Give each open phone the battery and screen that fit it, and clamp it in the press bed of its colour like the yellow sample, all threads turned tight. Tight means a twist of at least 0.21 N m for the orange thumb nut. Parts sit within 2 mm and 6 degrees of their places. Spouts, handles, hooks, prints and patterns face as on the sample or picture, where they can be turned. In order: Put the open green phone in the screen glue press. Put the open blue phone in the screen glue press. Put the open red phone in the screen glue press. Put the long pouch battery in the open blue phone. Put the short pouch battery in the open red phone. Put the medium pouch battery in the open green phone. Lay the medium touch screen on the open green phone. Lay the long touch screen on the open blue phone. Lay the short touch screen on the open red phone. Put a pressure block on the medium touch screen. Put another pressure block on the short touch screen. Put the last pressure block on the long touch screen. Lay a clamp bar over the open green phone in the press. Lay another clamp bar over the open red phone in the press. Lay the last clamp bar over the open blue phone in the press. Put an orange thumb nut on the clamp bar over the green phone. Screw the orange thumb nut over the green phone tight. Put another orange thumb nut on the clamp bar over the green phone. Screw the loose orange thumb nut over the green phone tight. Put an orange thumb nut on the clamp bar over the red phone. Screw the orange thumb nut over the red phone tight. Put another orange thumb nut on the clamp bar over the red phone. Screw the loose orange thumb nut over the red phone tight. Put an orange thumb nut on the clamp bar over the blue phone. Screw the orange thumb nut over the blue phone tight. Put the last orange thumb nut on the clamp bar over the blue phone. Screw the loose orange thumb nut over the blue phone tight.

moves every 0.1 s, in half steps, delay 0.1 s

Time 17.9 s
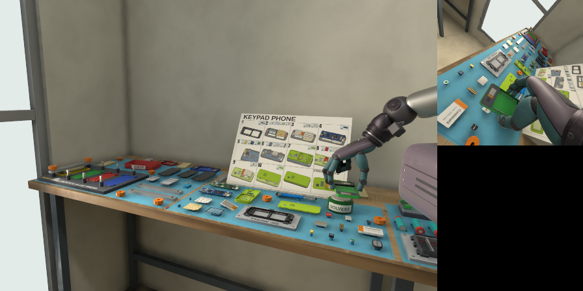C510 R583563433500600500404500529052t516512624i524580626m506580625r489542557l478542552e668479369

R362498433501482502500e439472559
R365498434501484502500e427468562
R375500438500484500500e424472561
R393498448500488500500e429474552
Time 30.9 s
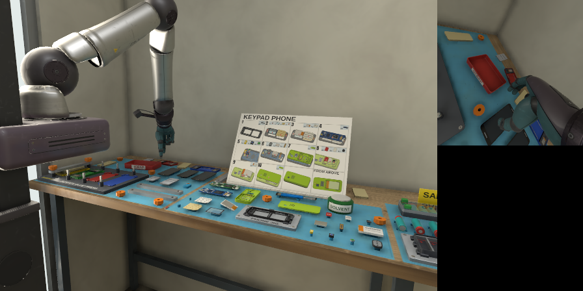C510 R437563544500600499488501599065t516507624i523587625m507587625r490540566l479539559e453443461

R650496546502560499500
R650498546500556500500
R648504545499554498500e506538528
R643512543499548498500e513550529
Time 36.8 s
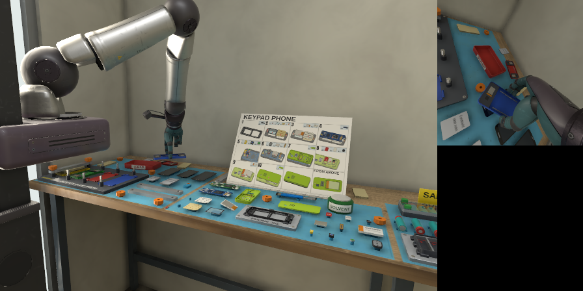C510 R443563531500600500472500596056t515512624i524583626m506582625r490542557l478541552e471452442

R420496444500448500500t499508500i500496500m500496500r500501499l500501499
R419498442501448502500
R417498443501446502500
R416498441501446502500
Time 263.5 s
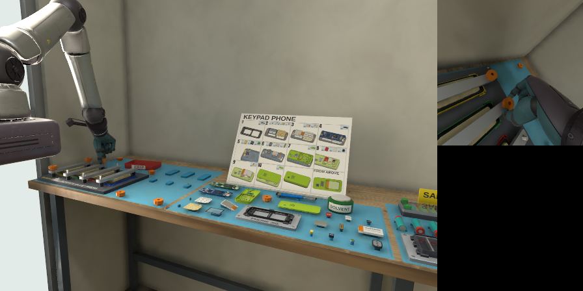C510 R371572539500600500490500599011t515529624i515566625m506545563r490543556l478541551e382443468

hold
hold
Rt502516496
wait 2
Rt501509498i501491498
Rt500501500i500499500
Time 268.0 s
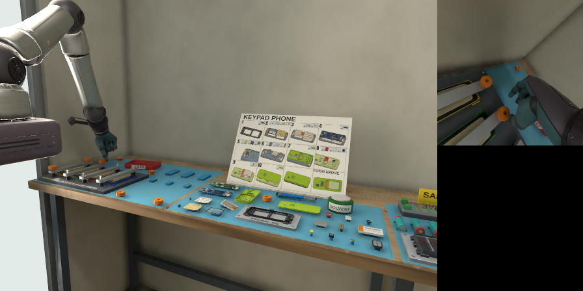C510 R370571545501600500491500600025t495518622i515573625m506543574r490540566l478539559e379445469

R519506537t525504504
R535504519t526514503
R535504495t528522502
R525504467t527526500
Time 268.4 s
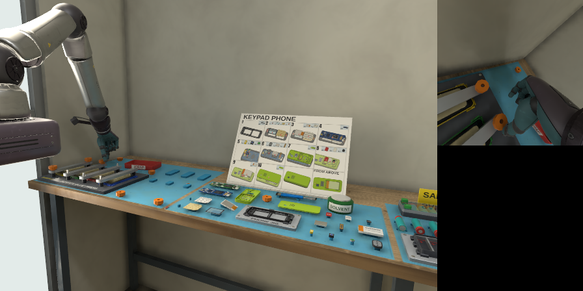C510 R371571549501600499490501599045t504498623i515573625m506543574r490540566l478539559e382449471

R505502449t523525499
R480500446t518521497
R457500458t515515497
R436500481t514508498
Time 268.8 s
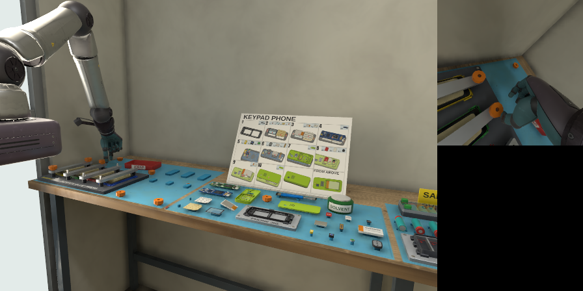C510 R376572545501600500490500600019t517523624i515573625m506543574r490540566l478539559e386446469

R432500509501498502500
R443500539503490501500t512512498
R476500548500484500500t497503500
R504498548500478500500t489493502
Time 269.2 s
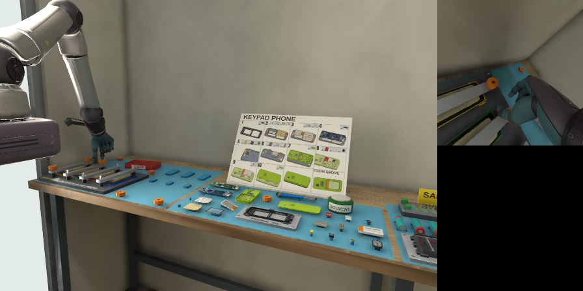C510 R366572544500600500488500599013t530529622i515573625m506543574r490540566l478539559e379446470

R527496536500476500500t487491502
R542496516500474500500t490493501
R544496491501474502500
R540498467503474501500t495496500
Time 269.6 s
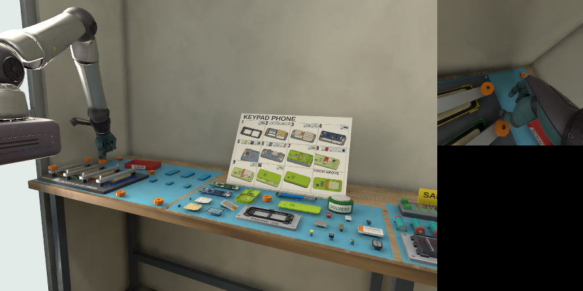C510 R368572551500600499477501597019t519524624i515573625m506543574r490540566l478539559e390451471

R524500445501476502500
R504500432t497492501
R488500435500490500500t500491501
R485500448t502492501
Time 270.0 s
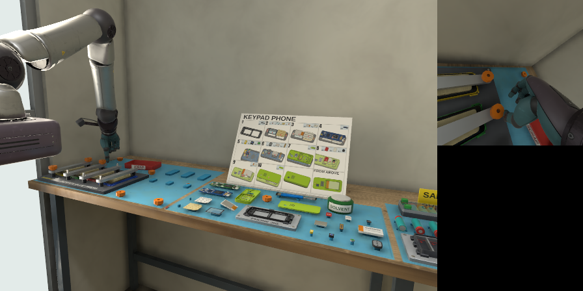C510 R373572545500600500465500594019t512524624i515573625m506543574r490540566l478539559e405452468

R490498467t503497500
Rt502502500
R500498491
Rt501503500
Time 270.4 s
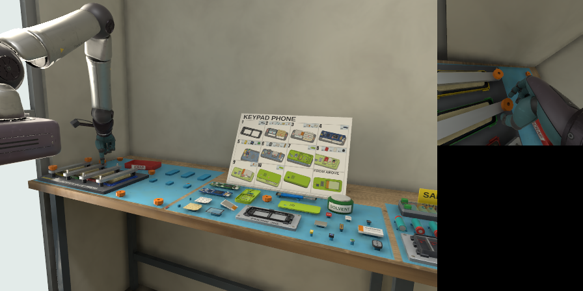C510 R371572539500600500463500593025t514517624i515573625m506543574r490540566l478539559e404449467

hold
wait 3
Rt500505500i500496500
R501498497500502500500
R500500500500504500500i500496500
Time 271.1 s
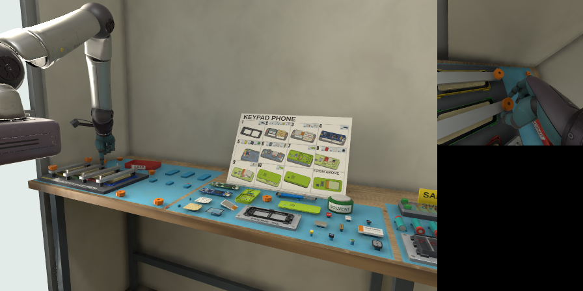C510 R371572539500600500463500593021t515521624i515572625m506543574r490540566l478539559e404448467

Rt500504500i500496500
R499498498500506500500t500504500i500496500
R501498497500506500500t500504500i500496500
R501498497500510500500t500499500i500496500
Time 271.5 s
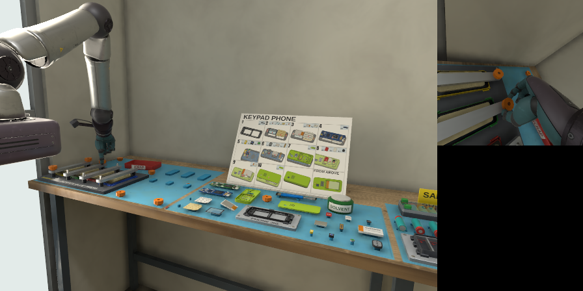C510 R371572539500600500465500594014t515526625i515567625m506543574r490540566l478539559e402448467

R501500497500518500500t500505499i500496499
R501500497500528500500t501517495i502485495m500500498r500500498l501500499
R500498496500538500500t503527491i504476491m500500497r500500497l501500497
R501498497500542500500t504530489i505473489m500500497r500500497
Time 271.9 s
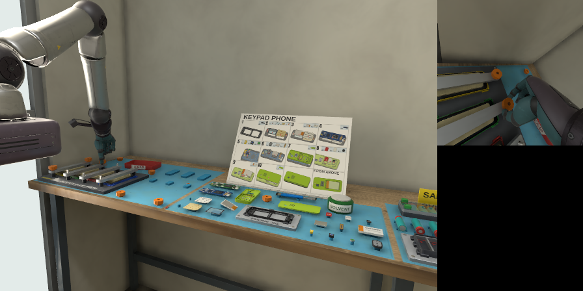C510 R371572539500600500472500596012t514527624i515565625m506543573r490540566l479539559e396446468

R501498497502546499500i505473489m500500497r500500497l501500497
R501498497502546499500m500500497r500500497
R499496498502546499500m500500497r500500497l500500498
R501496497500546500500t505528489m500500497r500500497l500500498
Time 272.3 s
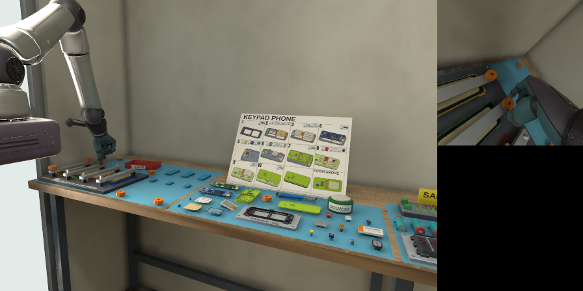C510 R371573539500600500495500600010t514529624i515565625m506543569r490540562l479539555e379444468

R501496497500546500500
R501498497500546500500m500500497r500501497l500501498
R501498497500546500500
R501498497501546497500
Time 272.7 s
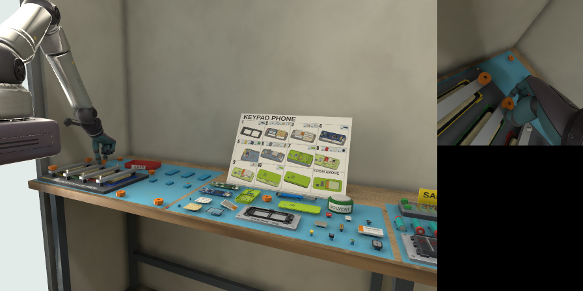C510 R371572539499600500519500598010t515529624i516565625m507544566r490540559l479540553e360445467

R501498497501546497500m500501498r499501499l500501499
R499498498501546497500
R499496498500546500500
R499496498500546500500r500501499l500501499
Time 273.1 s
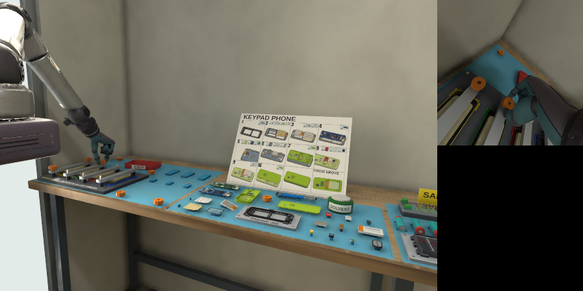C510 R371573539500600500542500591010t515529624i515565625m507544563r490541557l478541552e340451462

R499496498500546500500
R499496498500546500500
R499496498502546499500r500502499
R499496498502546499500
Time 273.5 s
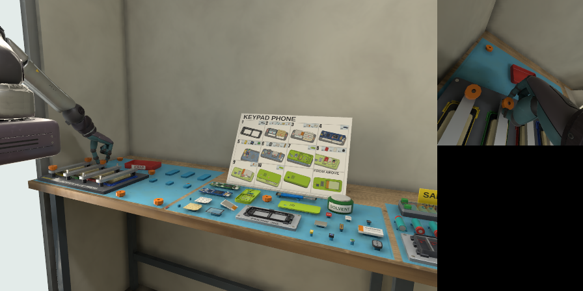C510 R371572539500600500563501578010t515529624i515565625m507545563r490542556l478542551e324463457

R499496498502546499500
R499496498500546500500
R499496498500546500500e473570488
R499496498500546500500
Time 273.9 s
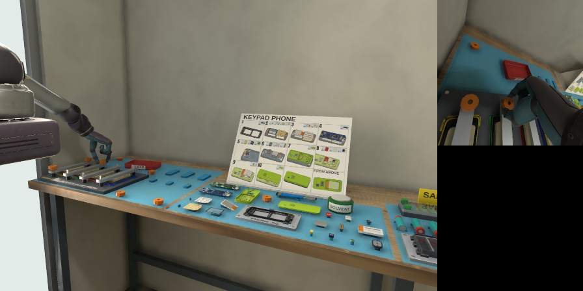C510 R371572539500600500580500560010t515529624i515565625m507545563r490543555l478542551e316474453

R499496498500546500500
R501496497500546500500
R501496497500546500500
R501496497500546500500
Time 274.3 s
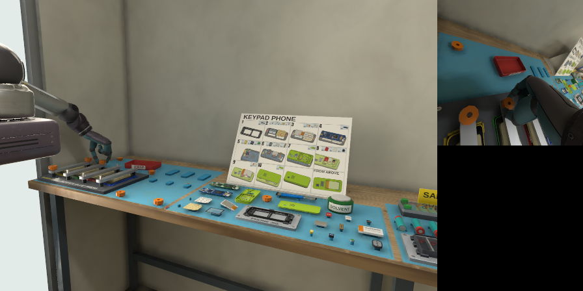C510 R371572539500600500592500539010t515529624i515566625m507545563r490543555l478542551e313483452

R501498497500546500500
R501496497500540500500
hold
R501496497500514500500
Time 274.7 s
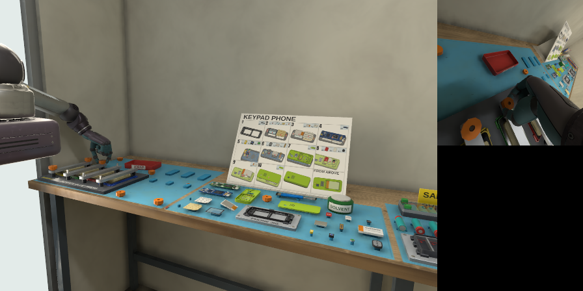C510 R371572539500600500599500516010t515529624i515566625m507545563r490543555l478542551e315488454

hold
Rt505528490
hold
hold
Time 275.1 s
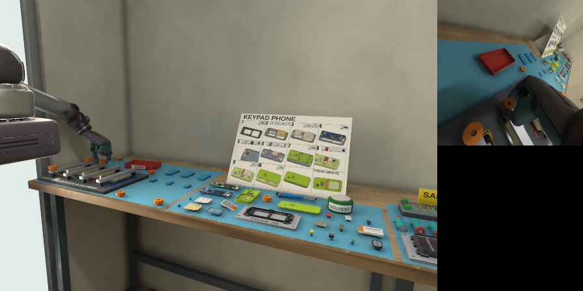C510 R371572539500600500600500510010t515529624i515565625m507545563r490543555l478542551e315489455

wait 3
R499496498
hold
hold
Rt502516495i502484495
Rt500501500i500498500
Rt500498500i500502500
R501496497t500496500i500503500
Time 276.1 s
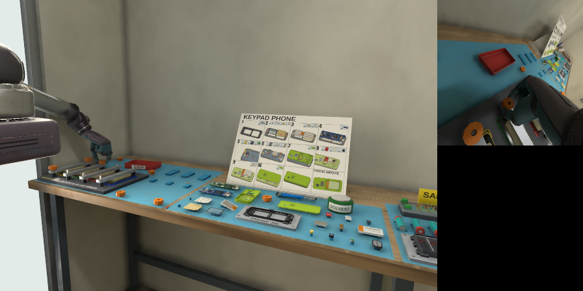C510 R371572539500600500600500510012t515528625i515567626m507545563r490543555l478542551e316489455

Rt500491500i500507500m500499502r500499502l500499501
Ri500507500m500499506r500498504l500498504
Rt500496500i500503500m500498507r500496505l501497504
Rm500500506r500498506l501499505
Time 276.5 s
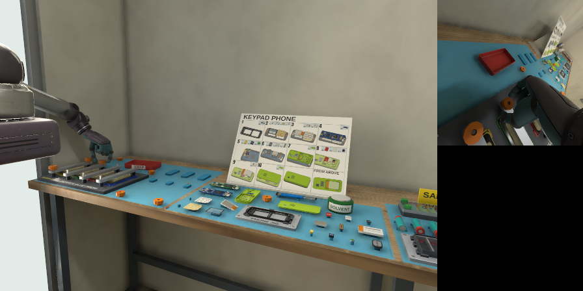C510 R371572539500600500600500510023t515520625i515575626m507543567r490542558l478540553e315489455

Rm500501505r500500504
Ri500499500m500501504r500501503l500500503
Rr500500502
Rr500500502l500500502
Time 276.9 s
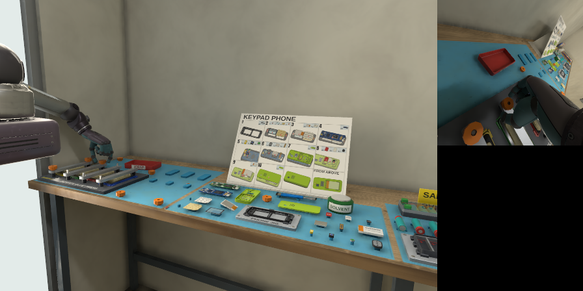C510 R371572539500600500600500510023t515520624i515574626m507544574r490540564l478539558e316489455

Rr500500502
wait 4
R501500497
hold
hold
R501498497500482500500e491496489
R501498497500462500500
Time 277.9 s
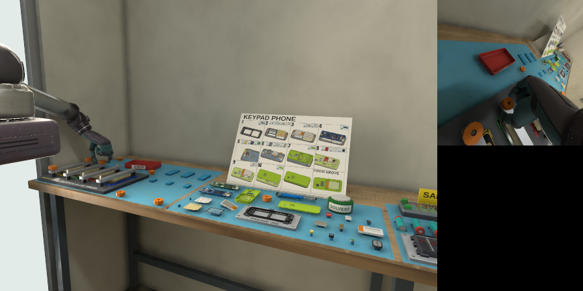C510 R371572539500600500600500510023t515520624i515573626m507544574r490540566l478540559e316489455

R500498496500440500500
R500496496500428500500
R503498497500420500500
R501498497502418499500
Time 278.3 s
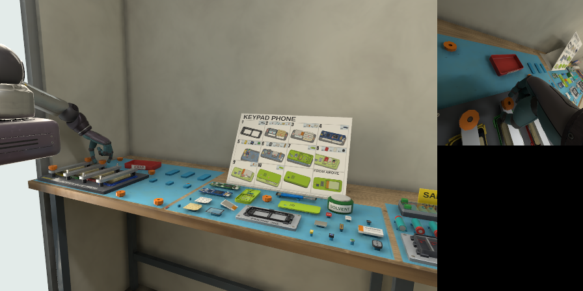C510 R371572539500600500592500539023t515520624i515573626m507544574r490540566l478540559e313485452

R503498497502416499500
R503498497502416499500
R503498497500416500500
R501498497500416500500
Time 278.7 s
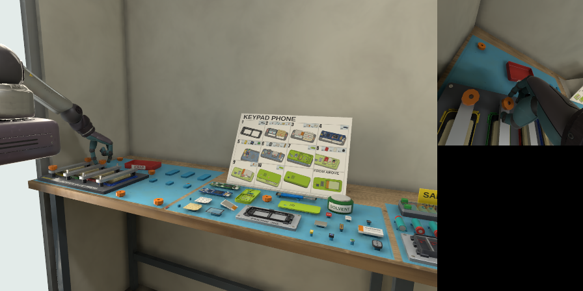C510 R371573539500600499567501574023t516520624i515573626m507544574r490540566l478540559e319468455

R499496498502416499500t499500500
R499496498502416499500
R497496499503418501500t497499500
R498494501503420501500
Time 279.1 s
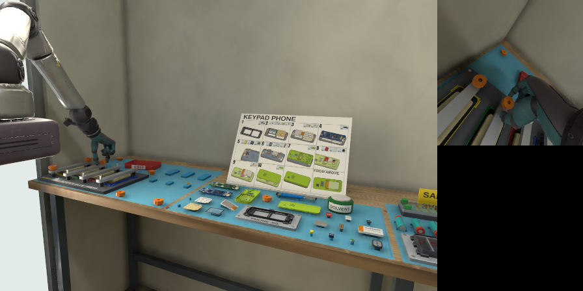C510 R371573538500600498529501596022t517521624i515573626m507544574r490540566l478540559e347449464

R498494501503434501500t496499500
R501494502503448501500
R502494499503468501500t499499500
Rt501500500
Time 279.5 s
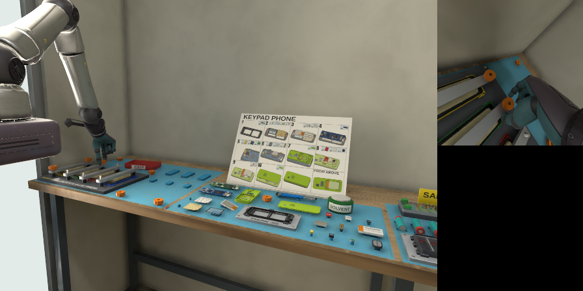C510 R371572539501600500495500600023t513520624i515573626m507544574r490540566l478540559e376444468

hold
hold
Rt501500500
hold
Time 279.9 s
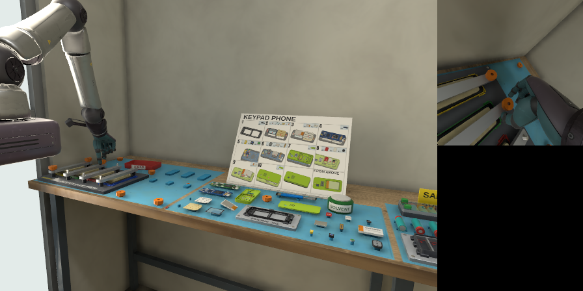C510 R371572539500600500491500600023t514520624i515573626m507544574r490540566l478540559e383444468

hold
R501498506
R496500515
R482500524
R469500527500498500500
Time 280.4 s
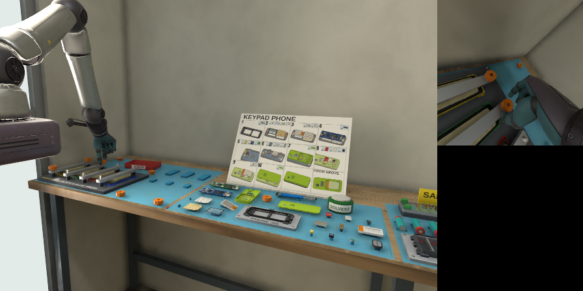C510 R371572540500600500491500600023t515520624i515573626m507544574r490540566l478540559e383444468

R464498536500492500500
R471498546501484502500t501504500
R493496552501478502500t501508500
R517496547503476501500t500510499
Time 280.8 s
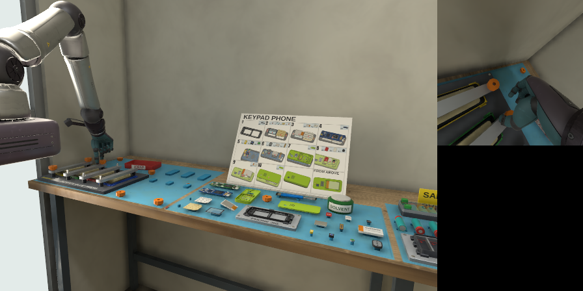C510 R365573545500600499486501599029t517514625i515573626m507544574r490540566l478540559e380447470

R537496527502474499500t498508499
R548496504502474499500t496504499
R542498477500472500500t496500500
R530498455500474500500t496497500
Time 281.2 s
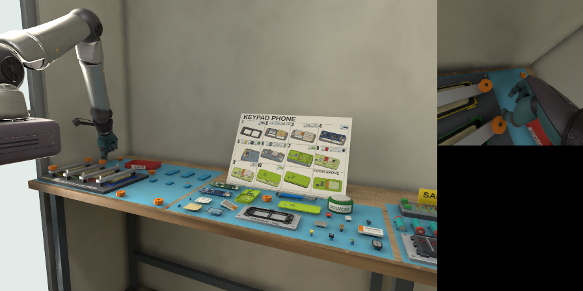C510 R370572550500600500473500596016t516527623i515573626m507544574r490540566l478540559e393451471

R510498440501480502500t498495501
R494500434t500493501
R488500444t502491502
R488500459t505492501
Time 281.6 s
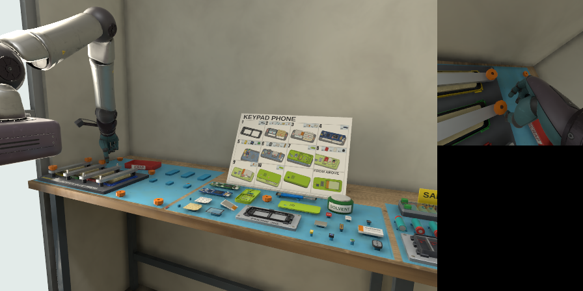C510 R372572543500600500464500593020t510523624i515573626m507544574r490540566l478540559e405451468

R495498478500500500500t504496501
R500498489t502500500
Rt501502500
hold
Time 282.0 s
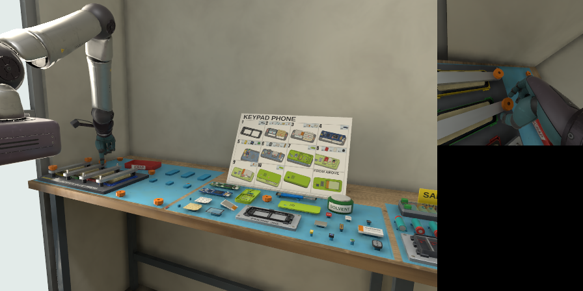C510 R371572539500600500463500593025t515518625i515573626m507544574r490540566l478540559e405449467

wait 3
Rt500506500i500494500
R502498499500502500500
R502498499500504500500t500505500i500494500
Rt500505500i500494500
